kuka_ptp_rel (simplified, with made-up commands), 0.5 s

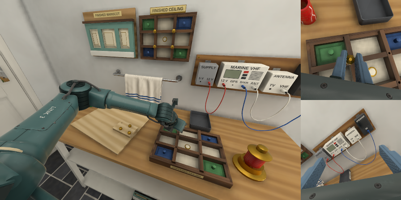R joints -16 54 77 138 -100 69 36, 345 -437 408, 100 4 -7, 1 -91 -40, 110. L joints 94 31 -105 105 -127 56 68, 550 47 98, 59 -23 -77, -37 -93 0, 18. Torso joints 290. Base. Head 21 30. Camera 114 32 494, 81 31 -50, 35 -94 0

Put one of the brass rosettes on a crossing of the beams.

L: PTP_REL {A1 -2.20, A2 -1.77, A3 -0.35, A4 -1.34, A5 -2.59, A6 0.14, A7 1.87}
L: GRIP(0.0)
